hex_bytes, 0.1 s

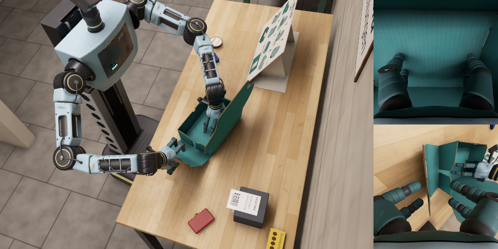R -158 1204 633, 38 76 52, 45 -65 62, 47, tips 19 -32 115, 19 32 116, -19 32 116, -19 -32 115. L 3 1305 844, 0 100 0, 58 0 81, 112, tips 18 66 131, 19 -66 131, -19 -67 131, -19 66 131. Base. Camera 2119, -9 84 54, 99 10 0

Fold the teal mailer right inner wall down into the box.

8037BF7D580080080093F80080080080080080080080080080080080080080080080080080000080080080080080080080080F804800800800800800800
